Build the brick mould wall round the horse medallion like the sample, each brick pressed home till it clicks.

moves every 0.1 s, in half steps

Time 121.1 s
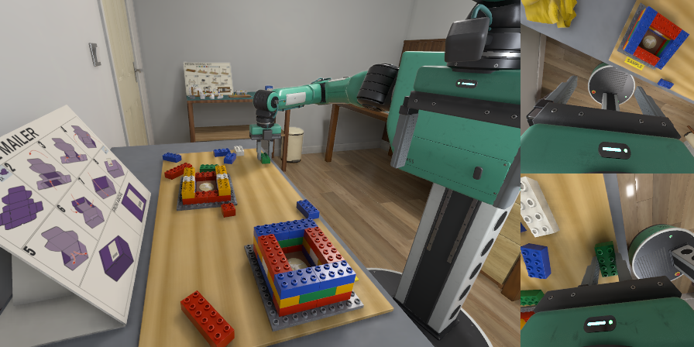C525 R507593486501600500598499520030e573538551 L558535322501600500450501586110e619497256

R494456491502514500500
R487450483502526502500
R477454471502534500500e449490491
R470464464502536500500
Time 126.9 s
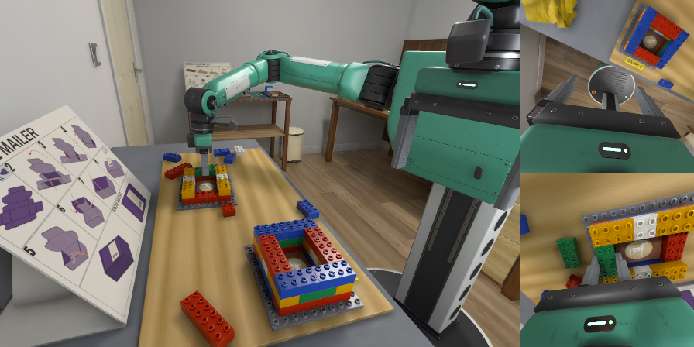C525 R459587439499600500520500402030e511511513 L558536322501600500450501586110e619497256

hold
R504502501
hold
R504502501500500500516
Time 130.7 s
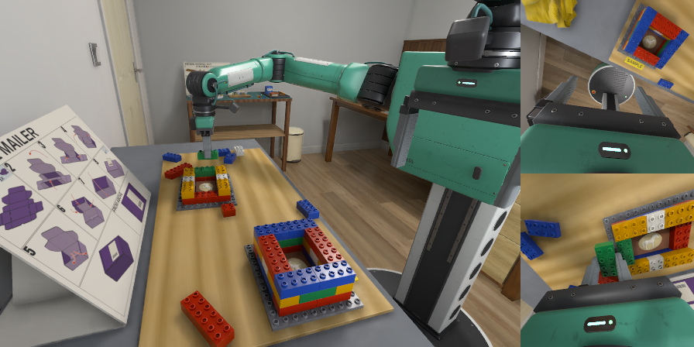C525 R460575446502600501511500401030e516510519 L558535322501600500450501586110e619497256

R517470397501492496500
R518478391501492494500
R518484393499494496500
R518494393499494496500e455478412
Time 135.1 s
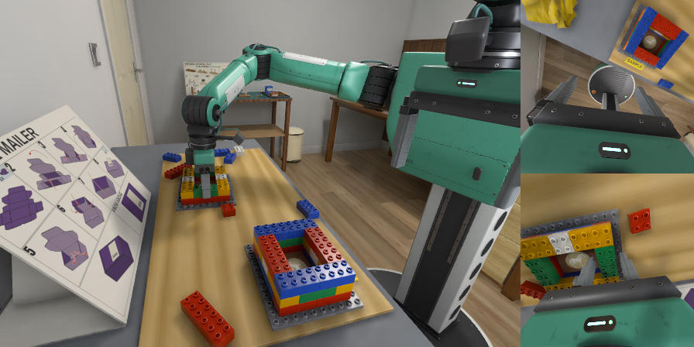C525 R465587407499600500520501402046e499507490 L558535322501600500450501586110e619497256

hold
hold
hold
R502480502
R499462508
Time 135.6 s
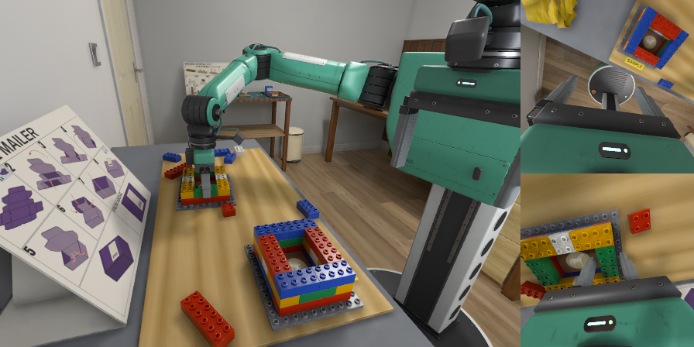C525 R465586408499600500520501402046e500507491 L558535322501600500450501586110e619497256

R484444530500508500500
R469442555500516500500
R453458581500522500500
R446484594500522500500e522502545
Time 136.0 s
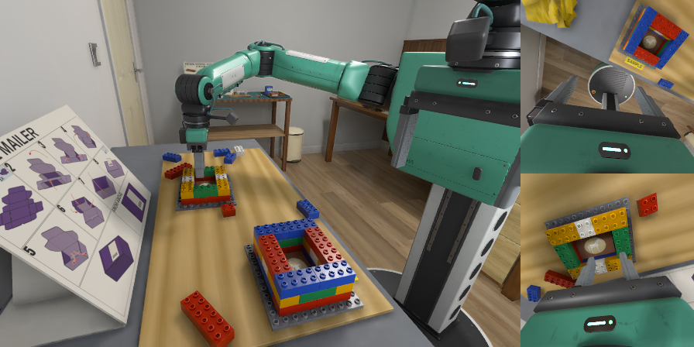C525 R459575418499600500510500401046e503505498 L558535322501600500450501586110e619497256

R439498601500522500500
R442502597500522500500
R441502597500522500500
R441502599502522500500
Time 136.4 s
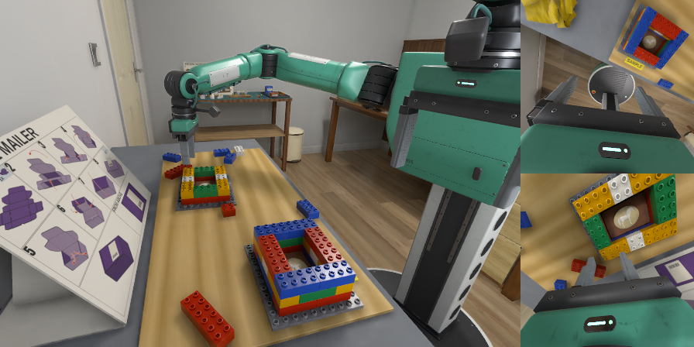C525 R446576439500600500494500400046e508507507 L558535322501600500450501586110e619497256

R441502599502522500500e511508518
R441504599502522500500e508504512
R441502599500522502500e503506507
R441502597500522502500e498506500
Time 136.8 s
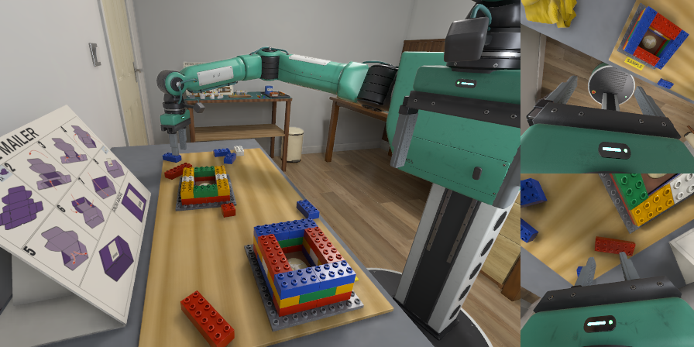C525 R435577458500600500480500402046e510509511 L558535322501600500450501586110e619497256

R443506597502522500500
R444512593502522500500
R456524575502518502500
R468532555502514502500
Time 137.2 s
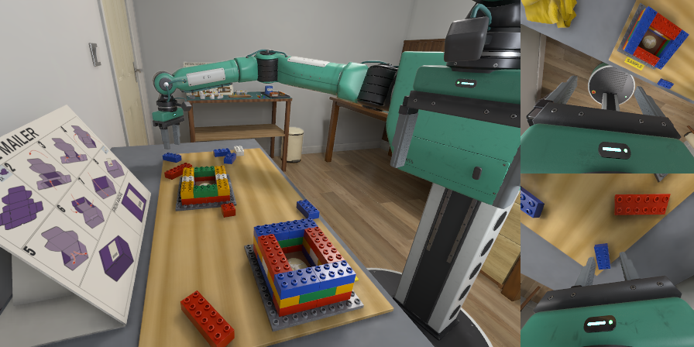C525 R423579478500600500464500407046e509511510 L558535322501600500450501586110e619497256

R485532528500508502500
R497524508
R502512500
hold
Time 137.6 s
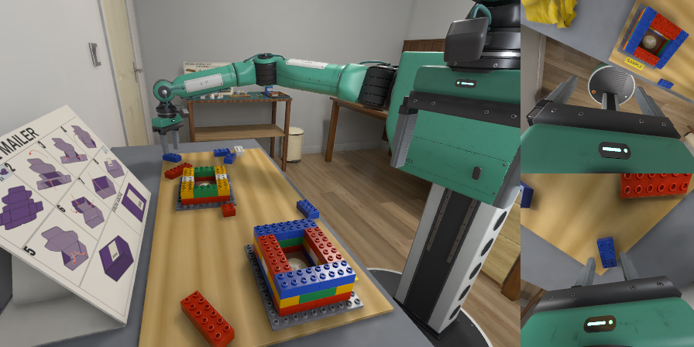C525 R419586483500600500460500408046e508514509 L558535322501600500450501586110e620497256

hold
hold
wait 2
R505496497
hold
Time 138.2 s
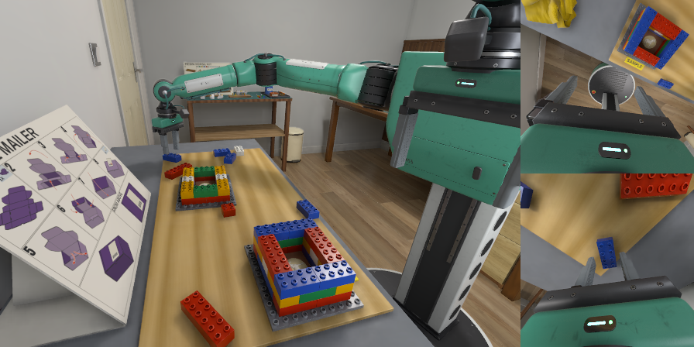C525 R419586483499600500460500408046e508514509 L558535322501600500450501586110e619497256

R502496498
hold
hold
R502516498
R502534498
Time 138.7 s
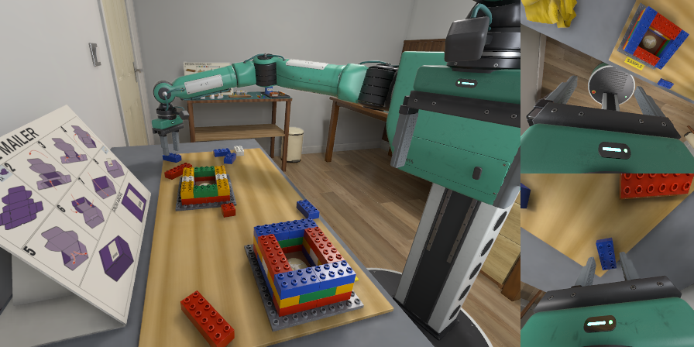C525 R419588483500600500460500408046e508514508 L558535322501600500450501586110e619497256

R502536498
R502522500500502500460
R504510501500500500460
R504502499500500500464
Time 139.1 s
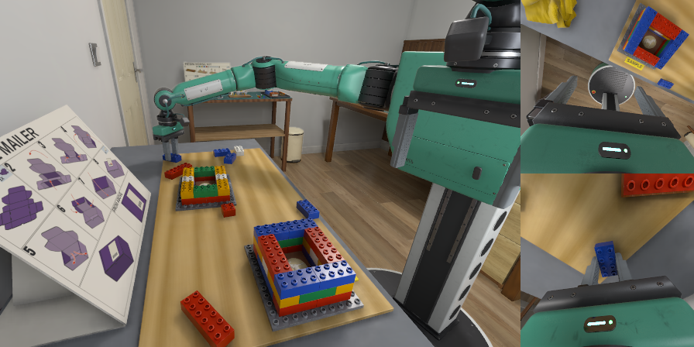C525 R419593483500600500460500409030e507516507 L558535322501600500450501586110e619497256

hold
hold
R502486498
R505466495500498500500
R515440482500488500500
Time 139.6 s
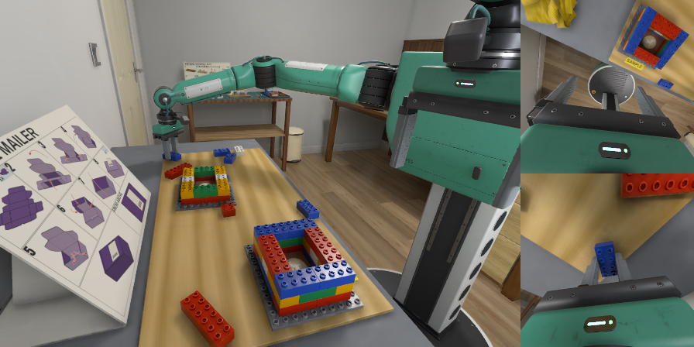C525 R419592483500600500460500409030e507515508 L558535322501600500450501586110e619497256

R529424465502478500500
R543432441502472500500e512472512
R555450423500470500500e507474507
R560468416500470498500
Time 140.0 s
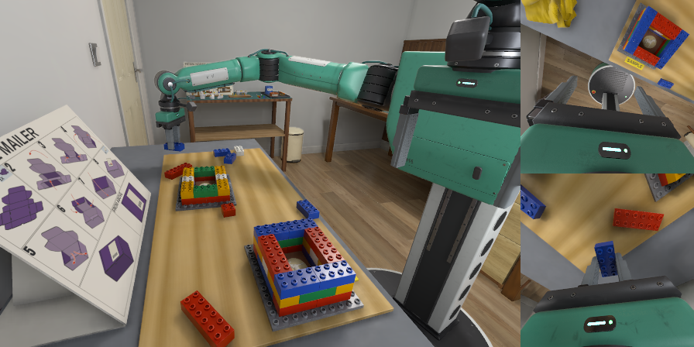C525 R427578471499600501478501403030e510510512 L558535322501600500450501586110e620497256

R563476412498470498500
R565480410498468500500
R565482410500468500500
R563486412500470500500
